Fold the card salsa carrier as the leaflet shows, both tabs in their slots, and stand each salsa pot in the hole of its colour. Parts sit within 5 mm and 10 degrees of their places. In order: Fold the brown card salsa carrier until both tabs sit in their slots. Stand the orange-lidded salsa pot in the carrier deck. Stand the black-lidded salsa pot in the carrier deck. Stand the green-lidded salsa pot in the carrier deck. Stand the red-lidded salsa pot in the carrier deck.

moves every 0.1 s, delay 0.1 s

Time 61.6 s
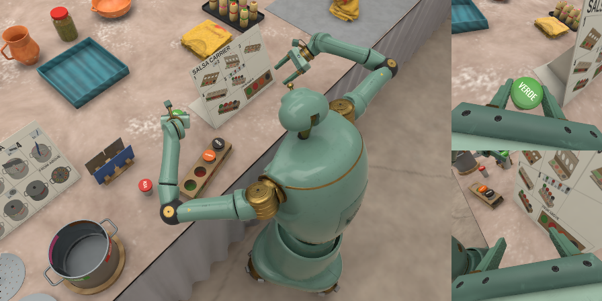C558 R562802536427564476469500595085e669781525 L457809488497558581600500503053e458805377

L558487496500517500500
L558489500500517500500
L558491503500517499500
L558494507500516499500
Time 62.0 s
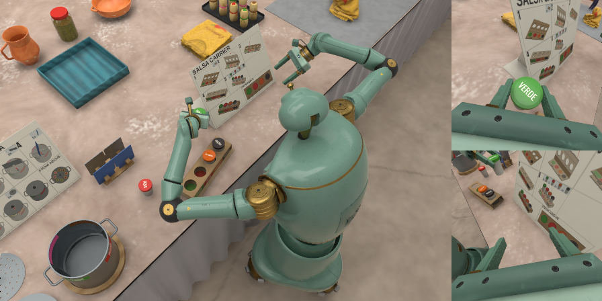C558 R562802536427564476469500595085e669781525 L481804487517559579598500479053e457804379

L557496510500515500500
L554497512500514500500
L549497512500513500500
L539498509500511500500
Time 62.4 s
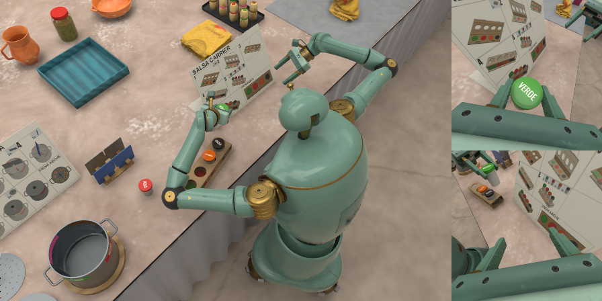C558 R562802536427564476469500595085e669781525 L505803491534559573591500458053e458804391

L527498505500507500500
L514498502
L504499501501501500500
hold
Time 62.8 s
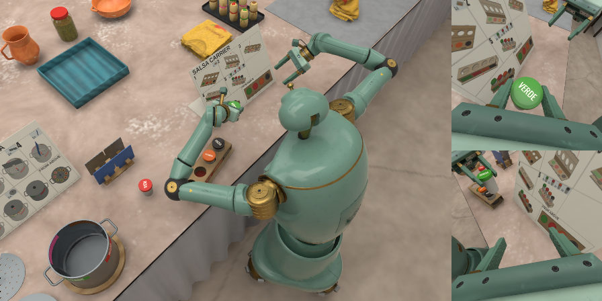C558 R562802536427564476469500595085e669781525 L515802493540559570587500450053e460803399

L500499499
B500501501
B499506507
B497517519
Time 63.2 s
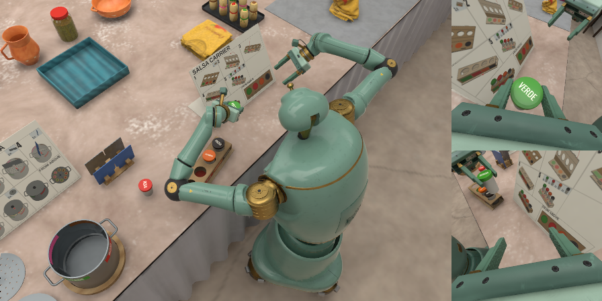C558 R562802536427564476469500595085e669781525 L514802493540559570587501450053e460804399

B494529532
R498498497501500500500 B491540544
B489547554
B488553560
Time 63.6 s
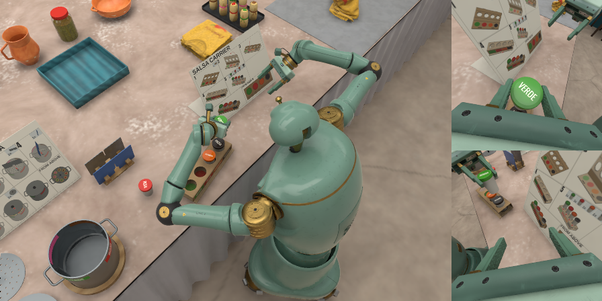C558 R540802519430564468458500591085e652781521 L498802471532559574592501460053e455803376

B487557563
B487557563
B488554561
B489548555
